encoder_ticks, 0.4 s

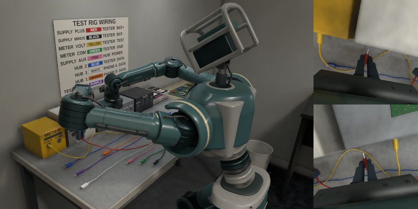R joints 104 -6 -104 67 -80 79 -108, 502 98 64, 17 0 -98, 0 -100 0, 9. L joints 114 50 -116 100 -84 73 -133, 506 258 60, 18 -1 -98, 0 -100 1, 9. Torso joints 262. Base. Camera -299 853 611, 53 -76 -38, -81 -59 4
3235,1977,865,2812,1135,2942,820,9,3341,2621,724,3188,1097,2874,532,9,262,0,0,2048

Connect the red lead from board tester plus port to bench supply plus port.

3229,1974,861,2802,1130,2938,813,0,3339,2618,725,3182,1098,2874,528,0,262,0,0,2048
